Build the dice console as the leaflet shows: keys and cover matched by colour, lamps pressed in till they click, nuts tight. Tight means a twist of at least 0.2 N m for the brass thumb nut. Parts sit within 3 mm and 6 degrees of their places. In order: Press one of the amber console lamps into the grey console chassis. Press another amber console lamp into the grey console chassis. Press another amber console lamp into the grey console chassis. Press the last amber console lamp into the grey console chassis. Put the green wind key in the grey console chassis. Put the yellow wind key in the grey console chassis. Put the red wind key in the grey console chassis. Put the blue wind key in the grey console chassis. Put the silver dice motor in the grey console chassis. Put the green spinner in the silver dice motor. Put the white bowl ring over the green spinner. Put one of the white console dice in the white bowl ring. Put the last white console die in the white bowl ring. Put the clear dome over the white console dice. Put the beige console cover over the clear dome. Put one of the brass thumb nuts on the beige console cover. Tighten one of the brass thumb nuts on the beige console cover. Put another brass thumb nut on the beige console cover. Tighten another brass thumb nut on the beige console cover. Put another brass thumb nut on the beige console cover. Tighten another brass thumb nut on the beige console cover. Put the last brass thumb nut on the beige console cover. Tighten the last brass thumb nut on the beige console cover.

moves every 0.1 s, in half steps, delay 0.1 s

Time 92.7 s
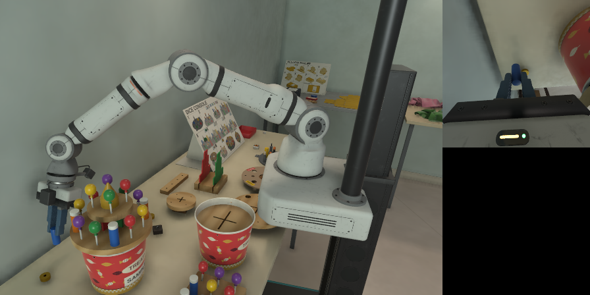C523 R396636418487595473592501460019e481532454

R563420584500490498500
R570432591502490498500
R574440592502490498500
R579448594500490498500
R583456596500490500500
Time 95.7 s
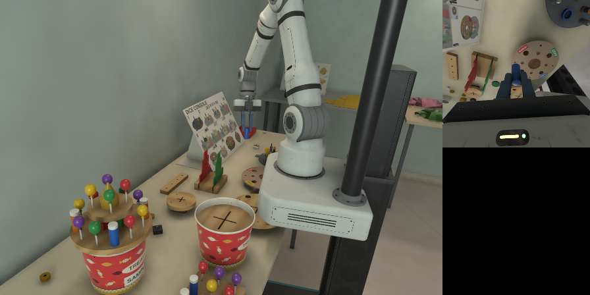C523 R536614560503595470599500511019e553486522

R608560559500490498500
R600572555500490498500
R591582551500492498500
R571588539
R552586526502496498500
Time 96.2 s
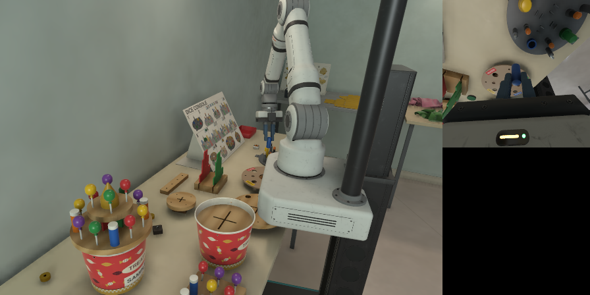C523 R562630574505595470598500518019e563497541

R529570515
R513548507
R503524503
hold
hold
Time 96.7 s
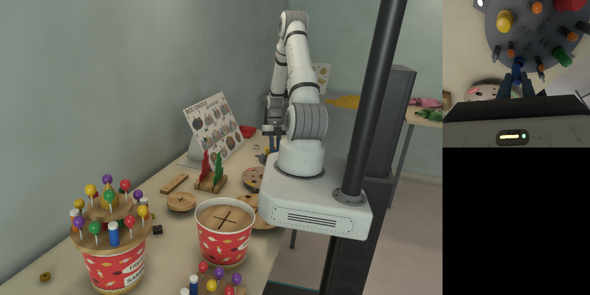C523 R570646578507596471598499520019e567508552

hold
R508500500
R516500500
R515500499
hold
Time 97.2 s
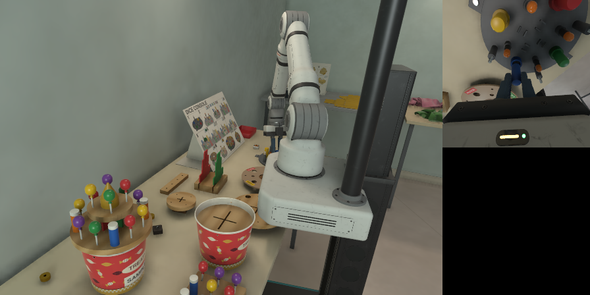C523 R572646578506596472598499520019e568508552

hold
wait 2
R498502500
R498506500
R498508500
R500506500
